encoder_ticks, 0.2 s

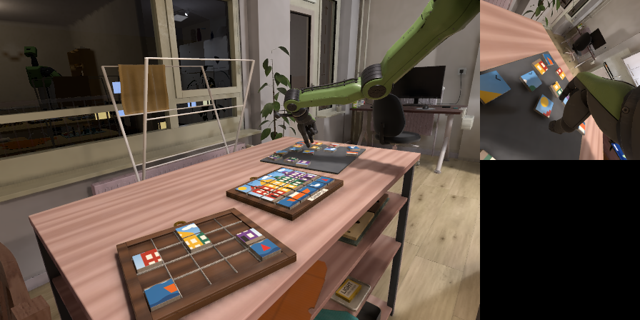R joints 20 42 56 -100 86, 349 -601 64, -28 9 -96, -42 -91 4, 34, tips 15 13 124, 15 80 125, 7 44 74, -10 40 66. Torso joints 853. Base. Camera 597 536 335, 5 -96 -29, -100 -3 -5
2271,2522,2686,907,3029,34,15,13,124,15,80,125,7,44,74,-10,40,66,853,0,0,2048

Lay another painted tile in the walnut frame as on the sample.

2270,2522,2688,906,3029,34,15,13,124,15,79,125,7,44,75,-10,40,65,853,0,0,1994
